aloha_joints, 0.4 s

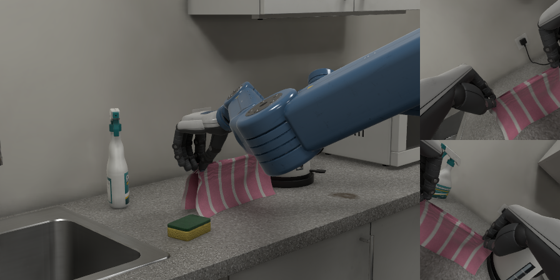R joints -39 44 30 130 4 -64 60, 488 -672 137, 26 -24 -94, 69 -63 35, 0, tips 21 58 177, 32 72 179, 6 72 177, -18 70 173, -40 73 155. L joints 60 -15 -88 72 12 -48 64, 642 -505 138, 21 -33 -92, -69 62 -38, 0, tips 22 -60 177, 28 -77 180, 5 -69 177, -18 -70 173, -39 -73 155. Torso joints 568. Camera 500 1150 537, 7 -98 -20, -100 -7 -2
[1.047, -0.258, -1.535, 1.255, 0.214, -0.833, 1.123, 0.00, 0.022, -0.060, 0.177, 0.028, -0.077, 0.180, 0.005, -0.069, 0.177, -0.018, -0.070, 0.173, -0.039, -0.073, 0.155, -0.685, 0.774, 0.524, 2.260, 0.074, -1.111, 1.053, 0.00, 0.021, 0.058, 0.177, 0.032, 0.072, 0.179, 0.006, 0.072, 0.177, -0.018, 0.070, 0.173, -0.040, 0.073, 0.155, 0.568]

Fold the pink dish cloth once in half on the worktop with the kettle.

[1.046, -0.264, -1.508, 1.242, 0.091, -0.776, 1.178, 0.00, 0.027, -0.101, 0.157, 0.027, -0.050, 0.168, 0.007, -0.059, 0.172, -0.018, -0.071, 0.173, -0.039, -0.073, 0.155, -0.650, 0.763, 0.531, 2.262, -0.016, -1.075, 1.058, 0.00, 0.027, 0.099, 0.158, 0.028, 0.047, 0.168, 0.007, 0.062, 0.172, -0.018, 0.071, 0.173, -0.039, 0.074, 0.155, 0.569]
